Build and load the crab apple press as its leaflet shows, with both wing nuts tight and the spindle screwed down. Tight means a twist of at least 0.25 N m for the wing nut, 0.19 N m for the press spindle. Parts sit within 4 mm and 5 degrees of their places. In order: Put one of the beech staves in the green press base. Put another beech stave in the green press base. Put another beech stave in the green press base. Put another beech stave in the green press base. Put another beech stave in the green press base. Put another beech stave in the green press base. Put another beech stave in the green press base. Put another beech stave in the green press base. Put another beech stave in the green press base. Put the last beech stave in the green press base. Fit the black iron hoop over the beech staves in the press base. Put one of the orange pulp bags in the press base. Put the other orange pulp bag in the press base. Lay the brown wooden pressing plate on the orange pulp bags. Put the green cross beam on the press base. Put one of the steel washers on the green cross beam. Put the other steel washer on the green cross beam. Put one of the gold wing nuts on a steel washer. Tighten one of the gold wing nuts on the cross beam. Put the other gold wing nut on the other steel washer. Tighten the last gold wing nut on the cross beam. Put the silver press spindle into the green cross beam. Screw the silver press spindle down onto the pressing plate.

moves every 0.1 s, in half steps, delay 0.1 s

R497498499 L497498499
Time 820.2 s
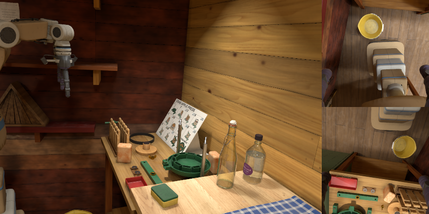C515 R402561515500600500452500588126t500426646i500574647e361506477 L371566588500600500548500412126t500575646i500426647e310509580

R497496499 L497496499
R496490498e501492502 L497488499e497490502
R496480498e502482499 L496478498e493476505
R496470498e503472501 L494470499e495468506
R497464499e502466503 L497464499e496464505
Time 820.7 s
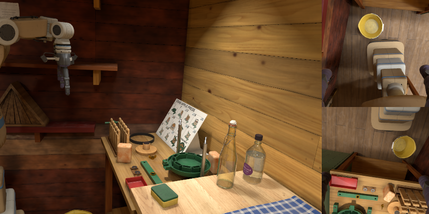C515 R402557515500600500452500588126t500426646i500574647e361502477 L371562587500600500548500412126t500575646i500426647e308504580

R497456499e497462507 L497456499e498460501
R497448499e493458505 L497448499e501460497
R497442499e494454499 L497444499e505460494
R497448499e499456498 L497448499e508460497
R499450498e500456500 L497450499e506460498
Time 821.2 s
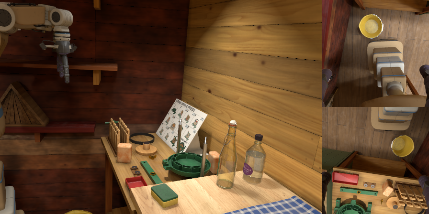C515 R402544515501600501452500588126t500426646i500574647e359489476 L371549588500600500548500412126t500575646i500426647e307492579

R499454498e504460502 L497456499e504460499
R497452499e503458505 L497454499e504458499
R497450499e501458502 L497452499e506460498
R497450499e501458502 L497452499e506460498
R497450499e502458503 L496450498e504458499
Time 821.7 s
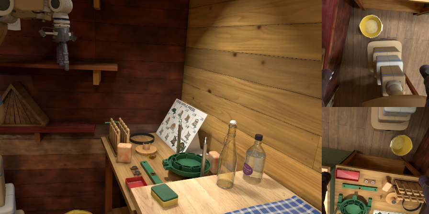C515 R402532515501600501452499588126t500426646i500574647e359477476 L371537588500600500548500412126t500575646i500426647e308480579

R497452499e503458505 L496452498e504460499
R497452499e502458503 L497452499e504458499
R497452499e502460503 L497454499e506460501
R499452498e503458505 L497454499e504460499
R499452498e503458505 L497454499e506458501
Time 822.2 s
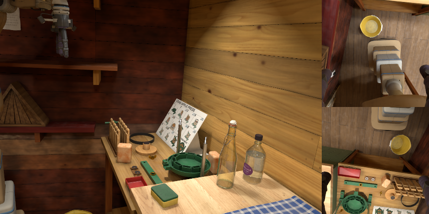C515 R402520515501600501452500588126t500426646i500574647e359465476 L371524587500600500548500412126t500575646i500426647e308468578

R497450499e502458503 L497452499e504458499
R497450499e501458504 L497450499e504460499
R497450499e501458504 L497452499e504460499
R497452499e502458506 L497452499e504458499
R497452499e503458505 L497454499e504458499
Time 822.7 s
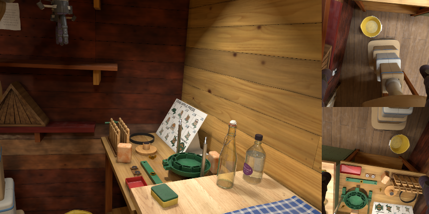C515 R402507515501600501452499588126t500426646i500574647e359452476 L371512588500600500548500412126t500575646i500426647e308456578

R497454499e503460505 L497454499e504460499
R497452499e503460505 L497454499e504460499
R497456499e504460509 L496456498e504458502
R497464499e512462506 L494466499e503458508
R497472499e511472505 L496472501e503470505
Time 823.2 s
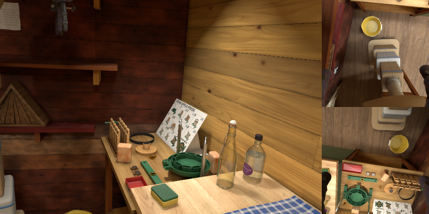C515 R402496515500600500452500588126t500426646i500574647e360440477 L371501587500600500548500412126t500575646i500426647e308444579

R497484499e505486504 L497482499e504486502
R496494498e501498504
Re499502506
hold
hold
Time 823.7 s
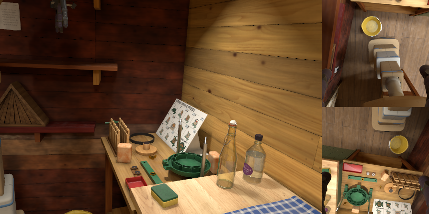C515 R402494515500600500452500588126t500426646i500574647e360438476 L371499587500600500548500412126t500575646i500426647e308441579

hold
hold
B501497506
B503493517
B506488530
B508483541
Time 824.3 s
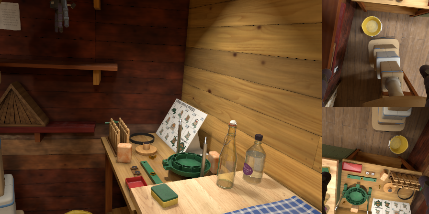C515 R403494517500600500449500586126t500426646i500574647e365438478 L370499589500600500551500414126t500575646i500426647e308441578

B510479551
B512476560
B514473569
B515471573
B516469576
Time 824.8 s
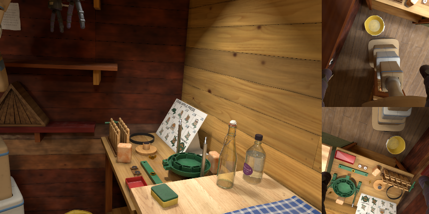C515 R413494532500600500432500573126t500426646i500574647e384438486 L364499594500600500568500427126t500575646i500426647e305441570

B516469578
B516470577
B515470574
B514473567
B512476560
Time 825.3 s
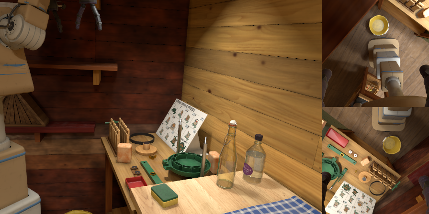C515 R419494554500600500414500551126t500426646i500574647e404438501 L355499600500600500586500449126t500575646i500426647e305441560

B510479552
B508483542
B506487531
B504492519
B502496508
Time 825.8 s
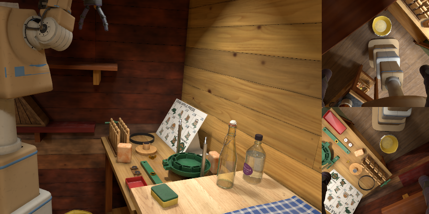C515 R420494567500600500407500537126t500426646i500574647e412438510 L349499602500600500593500463126t500575646i500426647e306441555

B500495508
B498490518
R499498496 B497483531
B497476543
B497469554
